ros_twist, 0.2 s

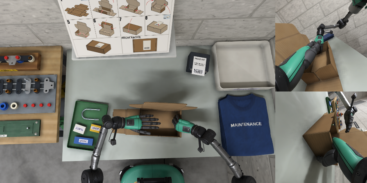R 571 -129 22, 56 5 -83, 0 100 5, 4, tips 16 34 124, 24 52 125, 4 52 125, -12 52 121, -28 52 110. L 527 83 78, -17 -46 -87, -10 89 -45, 29, tips 55 -104 75, 26 -143 96, 5 -153 102, -17 -145 97, -40 -123 85. Base. Camera 510 113 1211, 20 -1 -98, -3 -100 0

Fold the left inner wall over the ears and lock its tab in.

right_twist: {linear: {x: 0.000, y: 0.000, z: 0.000}, angular: {x: 0.00, y: 0.00, z: 0.00}}
right_gripper: {position: 0.000}
right_thumb: {thumb_x: 0.000, thumb_y: 0.000, thumb_z: 0.000}
right_index: {index_x: 0.000, index_y: 0.000, index_z: 0.000}
right_middle: {middle_x: 0.000, middle_y: 0.000, middle_z: 0.000}
right_ring: {ring_x: 0.000, ring_y: 0.000, ring_z: 0.000}
right_little: {little_x: 0.000, little_y: 0.000, little_z: 0.000}
left_twist: {linear: {x: 0.002, y: 0.003, z: 0.004}, angular: {x: 0.00, y: 0.00, z: 0.00}}
left_gripper: {position: 0.030}
left_thumb: {thumb_x: 0.000, thumb_y: 0.000, thumb_z: 0.000}
left_index: {index_x: 0.000, index_y: 0.000, index_z: 0.000}
left_middle: {middle_x: 0.000, middle_y: 0.000, middle_z: 0.000}
left_ring: {ring_x: 0.000, ring_y: 0.000, ring_z: 0.000}
left_little: {little_x: 0.000, little_y: 0.000, little_z: 0.000}
cmd_vel: {linear: {x: 0.000, y: 0.000}, angular: {z: 0.00}}
